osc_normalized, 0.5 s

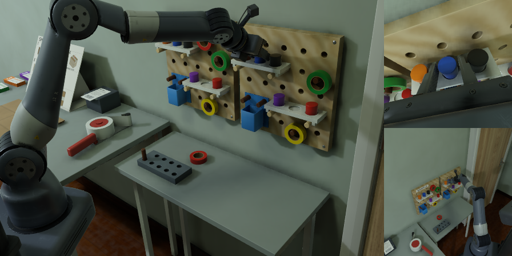R 477 -547 419, 70 -43 -58, -52 -85 1, 40. Camera -618 -588 793, 85 20 -48, 19 -98 -8

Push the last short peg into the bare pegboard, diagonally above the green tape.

[-0.122, 0.137, 0.161, -0.011, 0.051, 0.049, 0.27]
